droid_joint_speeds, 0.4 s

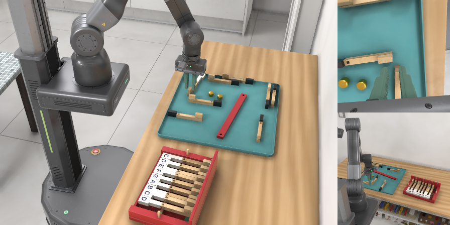R joints -19 43 111 0 27 117, 432 62 66, 0 0 -100, -99 13 0, 17. Torso joints 483. Base. Camera 610 -1197 965, -16 76 -63, 98 20 -1

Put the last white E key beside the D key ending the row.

[-0.15, 0.01, 0.00, -0.04, -0.02, 0.33, 0.85, 0.000, 0.000, 0.000, 0.000]
